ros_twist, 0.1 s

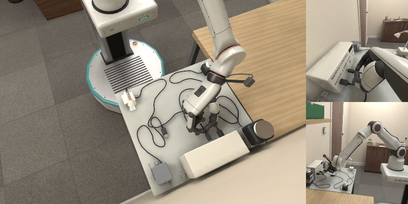R 765 81 842, 63 -5 -78, -9 -100 -1, 0, tips 24 55 155, 27 75 157, 9 63 90, -14 61 80, -31 59 73. Base. Camera 828 -164 1537, -34 17 -92, 45 89 0

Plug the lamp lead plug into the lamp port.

twist: {linear: {x: 0.020, y: 0.003, z: -0.003}, angular: {x: 0.00, y: 0.00, z: 0.00}}
gripper: {position: 0.000}
thumb: {thumb_x: 0.005, thumb_y: 0.010, thumb_z: 0.000}
index: {index_x: 0.003, index_y: -0.010, index_z: 0.000}
middle: {middle_x: 0.000, middle_y: 0.000, middle_z: 0.000}
ring: {ring_x: 0.000, ring_y: 0.000, ring_z: 0.000}
little: {little_x: 0.000, little_y: 0.000, little_z: 0.000}
cmd_vel: {linear: {x: 0.000, y: 0.000}, angular: {z: 0.00}}
